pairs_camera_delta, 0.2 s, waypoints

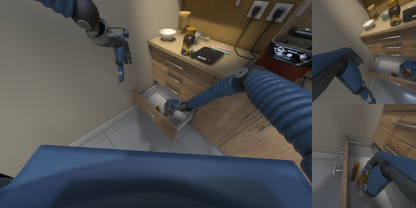R 117 81 1073, -25 62 74, -24 -78 57, 48, tips 26 38 198, 37 112 200, 6 111 199, -22 106 194. L -183 -211 623, 0 63 77, -6 77 -63, 154, tips 27 17 196, 37 -167 198, 7 -168 200, -22 -169 194. Camera 1096, 0 -64 -77

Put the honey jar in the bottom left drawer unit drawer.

R: position x=-1 y=+41 z=+48 rotation rx=+1.2 ry=+0.4 rz=+0.5 grip=-15 thumb thumb_x=+2 thumb_y=+27 thumb_z=-6 index index_x=-1 index_y=-18 index_z=-4 middle middle_x=+1 middle_y=-9 middle_z=-3 | L: position x=+0 y=+0 z=+0 rotation rx=-0.1 ry=+0.0 rz=+0.0
